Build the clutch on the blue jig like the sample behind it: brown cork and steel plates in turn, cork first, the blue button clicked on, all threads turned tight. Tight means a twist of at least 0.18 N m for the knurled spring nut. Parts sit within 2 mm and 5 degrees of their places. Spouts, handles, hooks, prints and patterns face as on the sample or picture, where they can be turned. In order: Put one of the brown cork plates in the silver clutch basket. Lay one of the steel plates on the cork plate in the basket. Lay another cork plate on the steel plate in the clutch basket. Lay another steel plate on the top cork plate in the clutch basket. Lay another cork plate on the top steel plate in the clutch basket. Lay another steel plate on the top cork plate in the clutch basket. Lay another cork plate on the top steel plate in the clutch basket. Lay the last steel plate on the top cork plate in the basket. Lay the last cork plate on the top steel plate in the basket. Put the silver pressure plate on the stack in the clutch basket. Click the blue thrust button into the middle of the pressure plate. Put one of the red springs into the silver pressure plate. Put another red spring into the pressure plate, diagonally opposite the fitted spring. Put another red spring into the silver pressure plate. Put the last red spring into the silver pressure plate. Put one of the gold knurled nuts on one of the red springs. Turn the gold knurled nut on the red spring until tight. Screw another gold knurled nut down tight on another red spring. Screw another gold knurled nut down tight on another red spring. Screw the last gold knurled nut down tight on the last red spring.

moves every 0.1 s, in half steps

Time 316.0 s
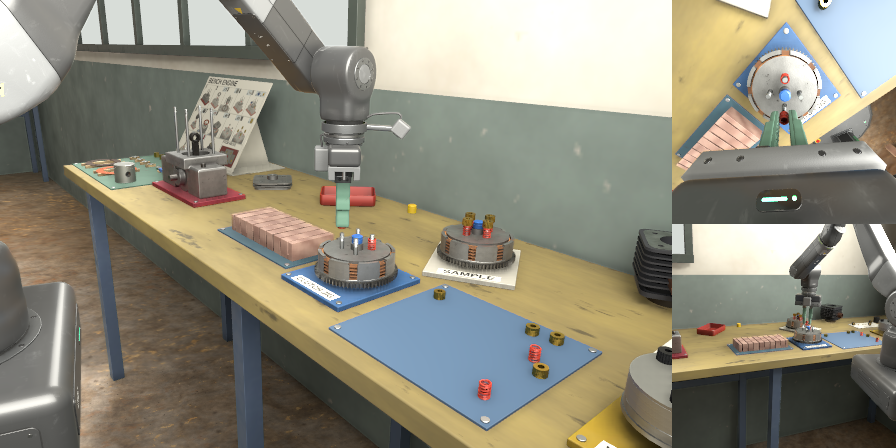C518 R507566452500600500500500400013e455441414

hold
R501506497
R501516497
R501524497
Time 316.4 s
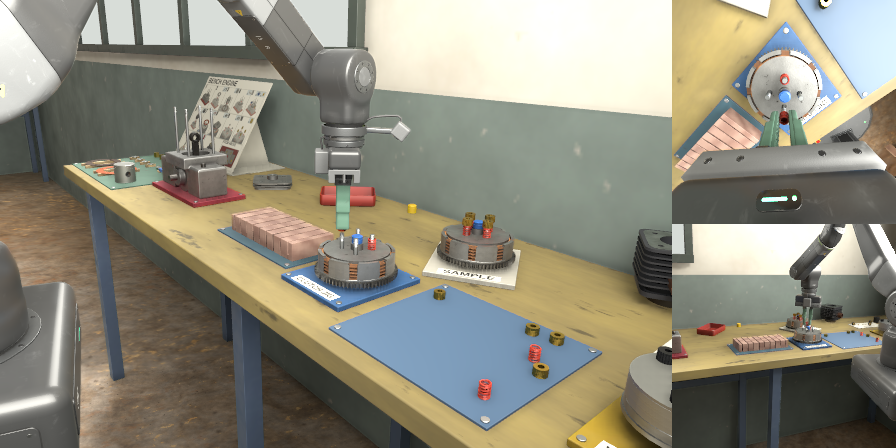C518 R507567452500600500500500400013e456442415

R499526498
R499528498
R499526498
R499516498
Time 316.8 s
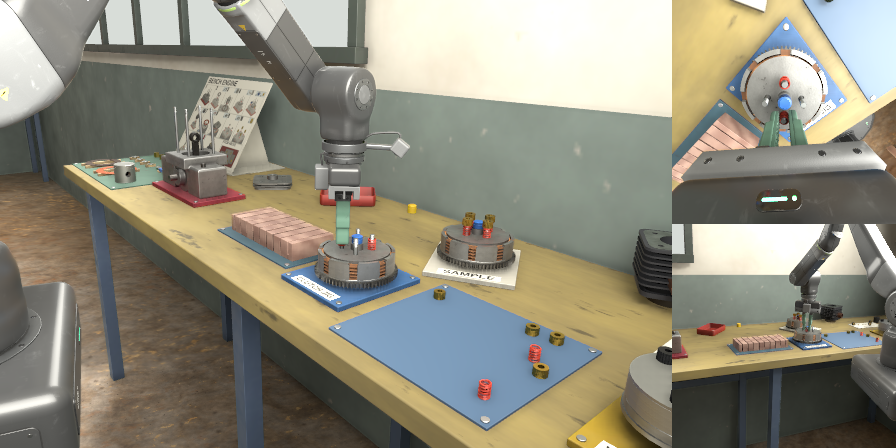C518 R507574452500600500500500400013e458445418

R499506498502500499510
R499500498500500500508
hold
hold
